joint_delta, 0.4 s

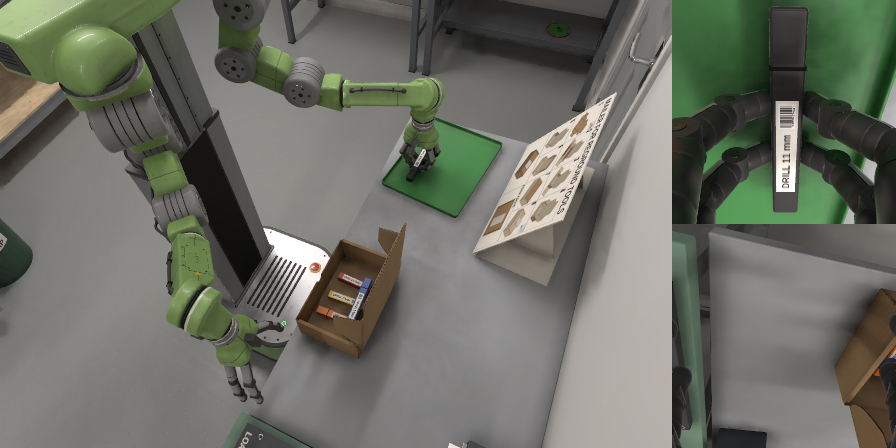R joints 42 -33 75 74 140 137 -13, 393 -410 949, 23 6 -97, -24 97 0, 126, tips 19 -74 147, 18 74 147, -18 74 147, -18 -74 147. L joints 17 -19 69 42 38 -113 17, 471 314 824, 0 0 -100, -100 6 0, 13, tips 19 16 146, 18 -13 146, -18 -13 145, -18 16 145. Torso joints 749. Base. Camera 738 -583 1900, -31 47 -83, 90 44 -9

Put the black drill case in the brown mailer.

R500500500500500500500499t500500500i500500500m500500500r500500500 L430409642521560393630487t500477489i500529483m500528485r500473487 B500500500
